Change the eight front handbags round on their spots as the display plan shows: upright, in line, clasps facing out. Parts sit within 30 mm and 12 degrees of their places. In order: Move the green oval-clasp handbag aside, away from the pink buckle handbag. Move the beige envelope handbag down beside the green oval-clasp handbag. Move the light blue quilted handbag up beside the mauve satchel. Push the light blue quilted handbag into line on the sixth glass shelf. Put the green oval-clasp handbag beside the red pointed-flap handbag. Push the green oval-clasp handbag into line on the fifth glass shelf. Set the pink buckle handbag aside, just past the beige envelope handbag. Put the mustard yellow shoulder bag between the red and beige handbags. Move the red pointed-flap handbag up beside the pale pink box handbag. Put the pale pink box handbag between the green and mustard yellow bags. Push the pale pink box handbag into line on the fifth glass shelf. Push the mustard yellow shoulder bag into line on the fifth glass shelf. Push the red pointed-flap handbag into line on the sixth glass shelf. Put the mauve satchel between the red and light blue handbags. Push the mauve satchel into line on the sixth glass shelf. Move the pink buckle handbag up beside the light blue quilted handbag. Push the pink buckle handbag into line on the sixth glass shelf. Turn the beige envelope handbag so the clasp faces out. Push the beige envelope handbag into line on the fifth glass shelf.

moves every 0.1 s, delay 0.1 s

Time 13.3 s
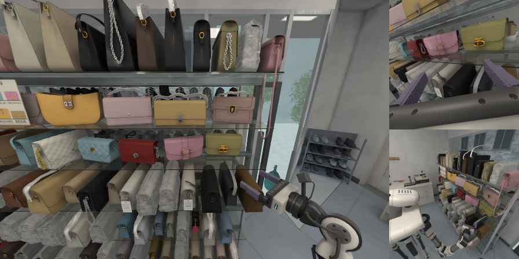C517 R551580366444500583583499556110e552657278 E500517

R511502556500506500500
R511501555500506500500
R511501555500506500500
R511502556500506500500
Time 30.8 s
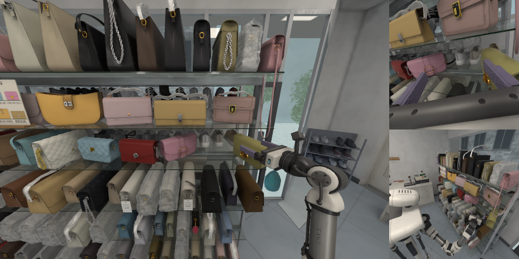C517 R550551378455500589589500545109e565635291 E500517

R454466500500497500500
R454466499500497500500
R454466499e498474522
R453467501501498500500
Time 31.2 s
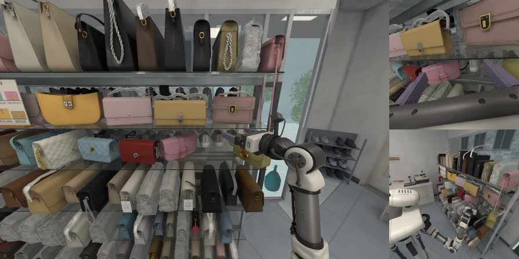C517 R530537377451501587587500549109e565624299 E500517

R454471509500498501500
R457477520500498501500
R462486533
R469495540
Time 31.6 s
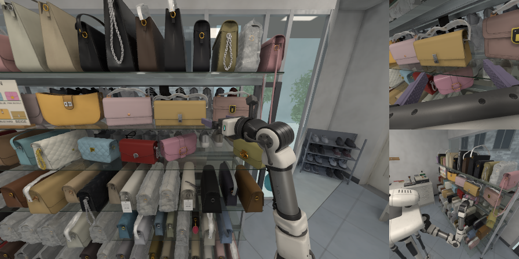C517 R512527385449500586586500551109e561613310 E500517

R482500528
R494500511
hold
hold
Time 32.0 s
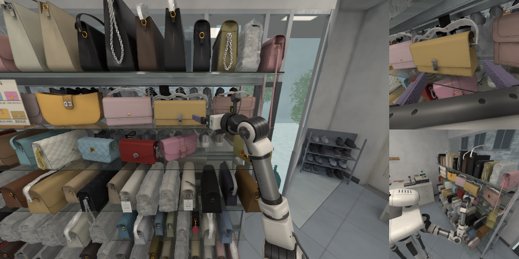C517 R507527392449500586586500551109e558611313 E500517

R495501510500500499500
R490501521
R487501524
R488501522
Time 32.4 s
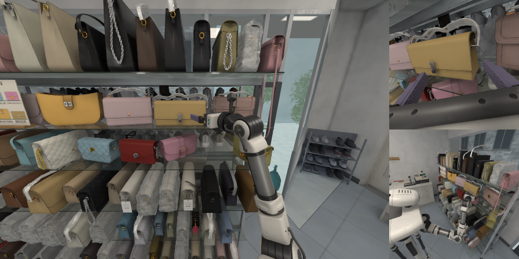C517 R504527399449500586586500551109e556610316 E500517

R488500519
R488500517
R487500516
R488500514
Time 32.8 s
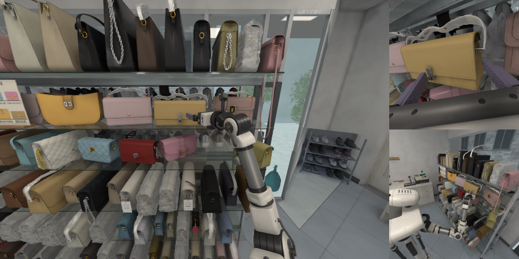C517 R498527406449500586586500551109e552608319 E500517

R492500507
R495500500
R493500491500499500500
R489500484500498500500
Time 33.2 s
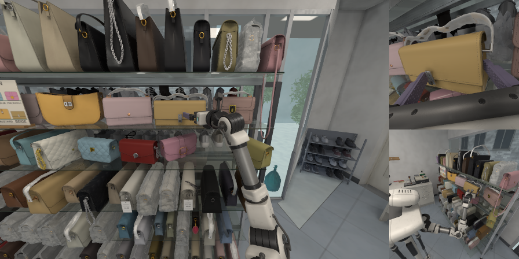C517 R495527407449500586586500551110e550607320 E500517

R485500480500498500500e499504500
R485500480500498500500e497505501
R484500481500496500500
R487500481500494500500
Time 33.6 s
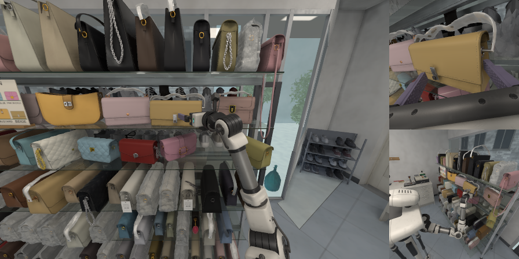C517 R491527400447500585585500553110e550609320 E500517

R503500481500490500500
R520500483501485500500
R525500495501483502500
R520500508502482503500
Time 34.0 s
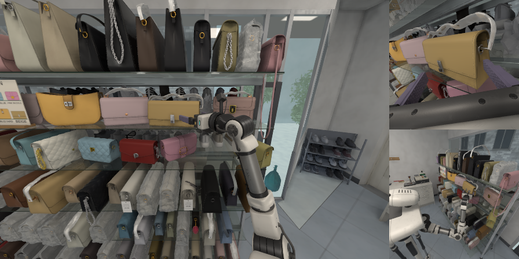C517 R495527393432499573573500568109e553612318 E500517

R514500516503482503500
R512500518503483504500
R512500518503483504500
R512500517503484504500
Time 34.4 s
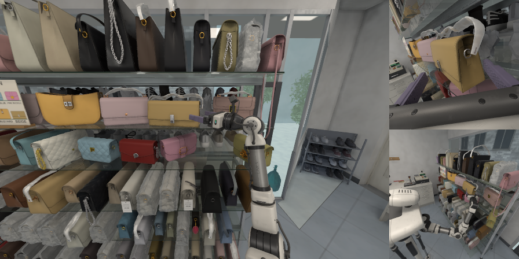C517 R501527400416492553553500585109e549610321 E500517

R507500510502490502500
R502500503501497501500
hold
hold
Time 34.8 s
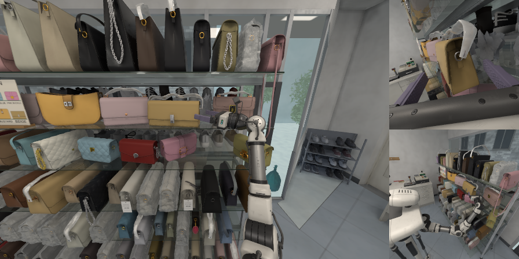C517 R503527402412489545546499589109e547607323 E500517

R490500510
R479499518500501500500
R472499518
R473499510500501500500
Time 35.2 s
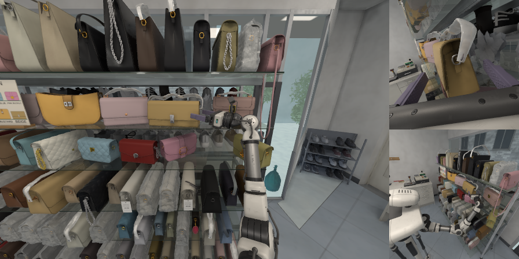C517 R497527407412489546546500589109e544606325 E500517

R477500495e492508503
R482500480
R485499472
R484500471
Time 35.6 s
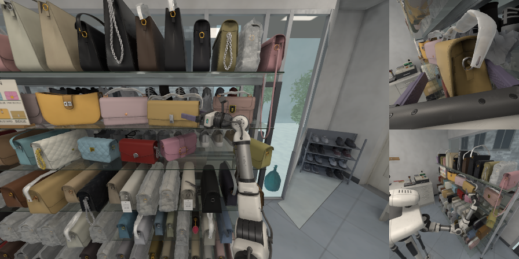C517 R487526401412489547547500588110e542610325 E500517

R482500472
R480500475
R476500482
R474500491
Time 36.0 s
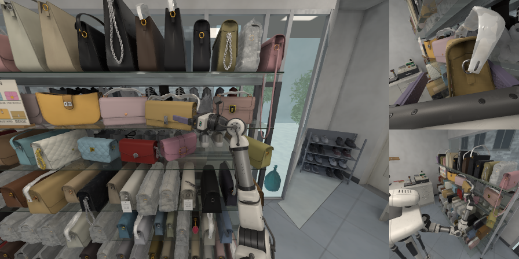C517 R480527391412489547547500588110e543614324 E500517

R479500503
R488500513
R494500519
R496500519
